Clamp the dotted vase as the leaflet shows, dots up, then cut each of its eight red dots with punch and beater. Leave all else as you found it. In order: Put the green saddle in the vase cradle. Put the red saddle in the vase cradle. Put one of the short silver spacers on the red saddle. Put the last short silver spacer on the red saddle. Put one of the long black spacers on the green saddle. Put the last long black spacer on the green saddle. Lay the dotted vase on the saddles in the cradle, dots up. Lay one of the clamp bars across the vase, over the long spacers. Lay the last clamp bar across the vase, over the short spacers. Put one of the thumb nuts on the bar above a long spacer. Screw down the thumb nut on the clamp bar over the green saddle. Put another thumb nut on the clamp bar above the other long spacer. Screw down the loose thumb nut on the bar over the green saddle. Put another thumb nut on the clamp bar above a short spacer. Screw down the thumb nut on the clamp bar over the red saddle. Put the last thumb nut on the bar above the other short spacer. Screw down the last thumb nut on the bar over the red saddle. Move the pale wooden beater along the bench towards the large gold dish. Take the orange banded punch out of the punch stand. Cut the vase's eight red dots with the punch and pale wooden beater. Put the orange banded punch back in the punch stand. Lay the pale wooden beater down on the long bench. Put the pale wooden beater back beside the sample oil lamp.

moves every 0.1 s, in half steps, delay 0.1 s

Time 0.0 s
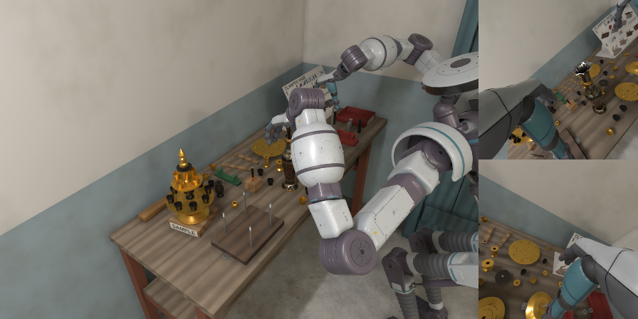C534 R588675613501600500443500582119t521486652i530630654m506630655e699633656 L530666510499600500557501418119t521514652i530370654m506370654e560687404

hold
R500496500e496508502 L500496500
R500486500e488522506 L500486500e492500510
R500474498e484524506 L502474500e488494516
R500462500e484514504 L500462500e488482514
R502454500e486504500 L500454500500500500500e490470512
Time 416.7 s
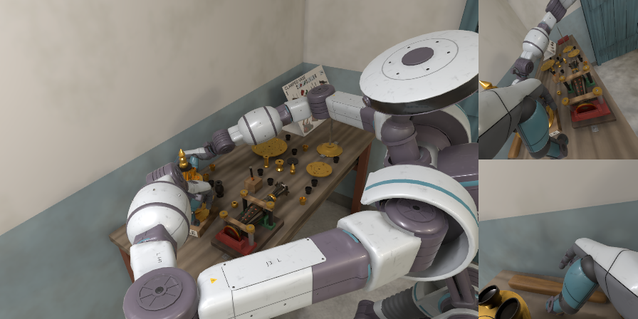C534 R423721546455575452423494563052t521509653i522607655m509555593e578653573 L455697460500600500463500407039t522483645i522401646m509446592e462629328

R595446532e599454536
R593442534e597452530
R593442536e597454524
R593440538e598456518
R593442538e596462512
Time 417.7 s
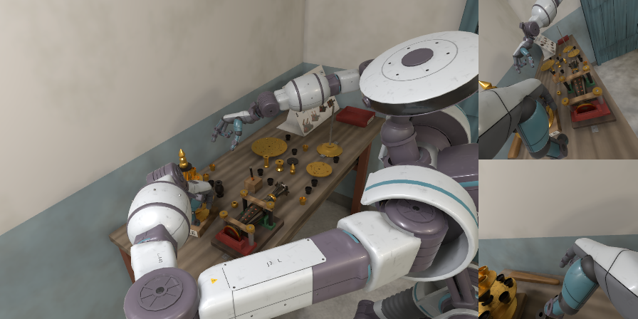C534 R471690565455575452423494563057t521505653i522610655m509555593e630634583 L456697460500600500463500407039t522483645i522401646m509446592e462630328

R542468515
R520484510
R504496502500500500500
hold
hold
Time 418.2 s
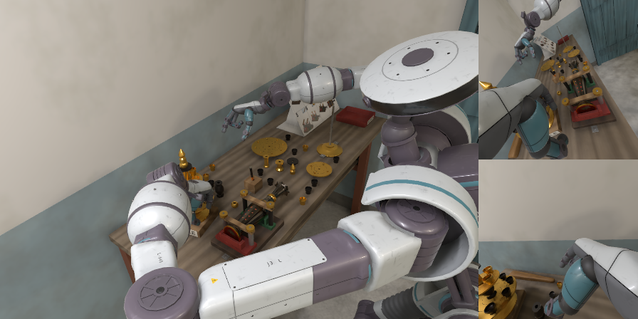C534 R481683568455575452422494563057t521505653i522610655m509555593e641632582 L456697460500600500463500407039t522483645i522401646m509446592e462629328

hold
hold
hold
hold
hold
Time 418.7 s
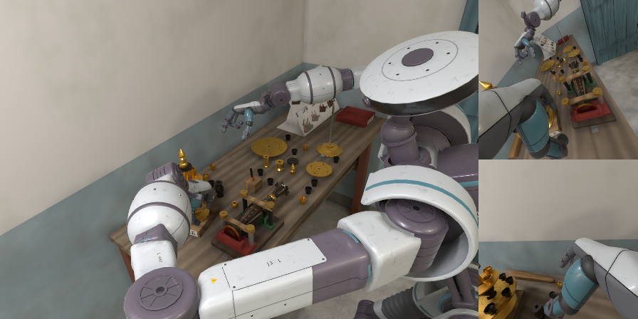C534 R481683568455575452422494563057t521505653i522610655m509555593e641632582 L456697460500600500463500407039t522483645i522401646m509446592e462629328

hold
hold
hold
hold
hold
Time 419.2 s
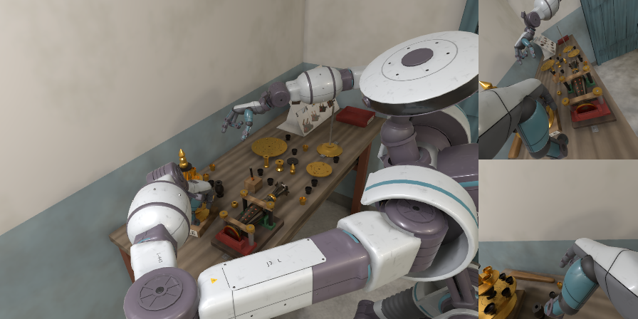C534 R481683568455575452422494563057t521505653i522610655m509555593e641632582 L456697460500600500463500407039t522483645i522401646m509446592e462629328

done
